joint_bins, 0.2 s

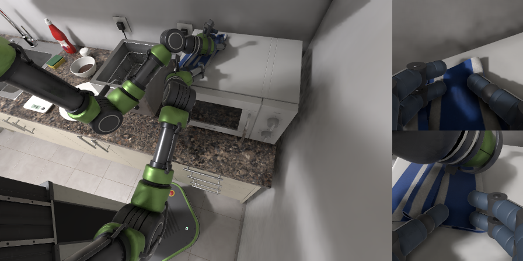R joints -46 12 98 37 -54 54, 522 273 1197, 77 54 -33, 62 -74 24, 19, tips 0 -18 145, 12 19 147, -12 19 146. L joints 16 6 105 31 -54 59, 686 380 1196, 81 49 -34, 42 -87 -26, 20, tips 0 18 145, 12 -19 146, -12 -18 146. Torso joints 824. Camera 320 -214 1669, 15 46 -87, 88 -46 -9

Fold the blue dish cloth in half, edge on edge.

128 128 126 133 131 127 55 128 126 128 128 129 127 128 130 128 130 128 128 133 127 128 61 128 131 128 128 127 129 128 126 129 128
